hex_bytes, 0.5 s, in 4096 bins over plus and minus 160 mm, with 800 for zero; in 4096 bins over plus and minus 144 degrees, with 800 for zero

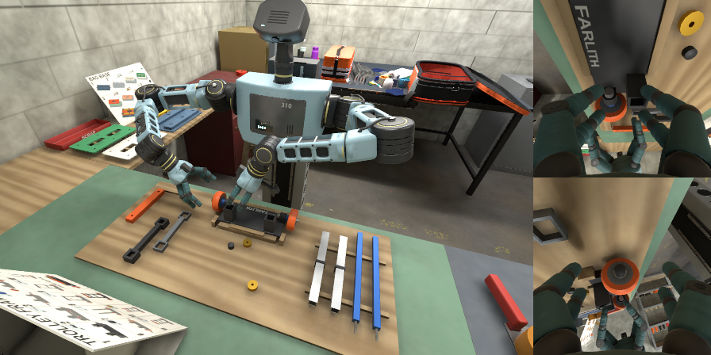R -209 565 698, 64 77 1, 30 -26 92, 98, tips 19 -57 131, 19 57 131, -19 57 131, -19 -57 131. L -76 546 636, -41 91 11, -32 -2 -95, 44, tips 19 30 131, 19 -30 131, -19 -30 131, -19 30 131. Base. Camera 652, 1 58 81, 100 -3 0

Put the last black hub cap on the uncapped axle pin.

8017FF8008008008001C3800800800800800800800800800800800800955CB492280F7957F99BA800800800800800800800800800800800800800800800
